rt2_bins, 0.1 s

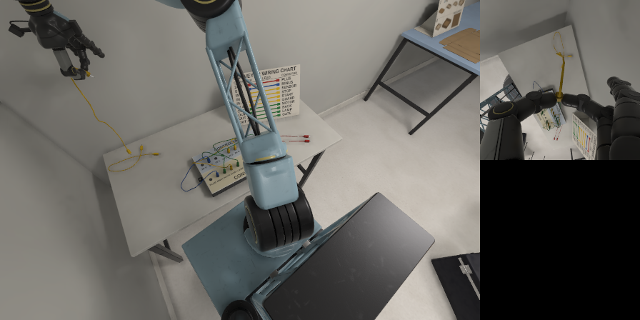R 788 208 556, 3 1 -100, 88 -47 2, 6, tips 0 -18 157, 30 95 176, 0 12 159, -30 103 173. Base. Head -37 58. Camera -5 162 970, 43 -32 -85, -60 -80 0

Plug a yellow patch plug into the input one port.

0 128 128 129 129 127 129 255 128 128 128 128 127 128 128 130 129 128 128 128 128 128 128 128 128
